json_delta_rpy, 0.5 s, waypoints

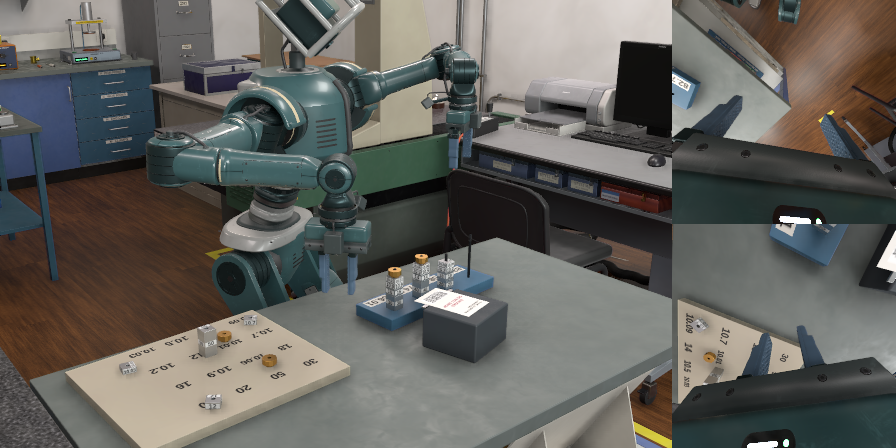R 339 -470 117, -1 0 -100, 98 19 -1, 36. L 381 169 209, 0 0 -100, 0 100 0, 110. Base. Camera 879 -1665 678, -39 86 -32, 91 41 -1

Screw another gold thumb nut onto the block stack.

{"right": {"position": {"x": -64.5, "y": -146.2, "z": -52.6}, "rotation": {"roll": -0.2, "pitch": -0.1, "yaw": 30.2}}, "left": {"position": {"x": 0.1, "y": -0.1, "z": 0.3}}, "base": {"forward": -0.1, "left": -0.1, "turn_left": 0.0}}
